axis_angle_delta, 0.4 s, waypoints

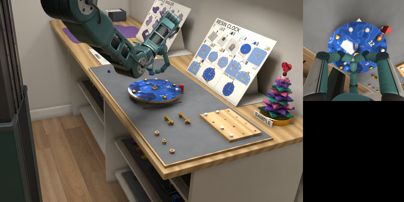R 380 430 946, -1 0 -100, 52 -85 0, 7, tips 0 -12 136, 10 6 136, -10 6 136. Base. Camera 117 -837 1467, 18 88 -45, 98 -18 4

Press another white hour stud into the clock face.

position: -6.5 3.5 -2.5; rotation: 0.03 0.01 1.00 7.2; gripper: 0.0; thumb: 0.0 0.8 -0.5; index: -1.1 -0.6 -0.9; middle: 1.2 -0.7 -0.9
base: 0.0 0.0 0.0
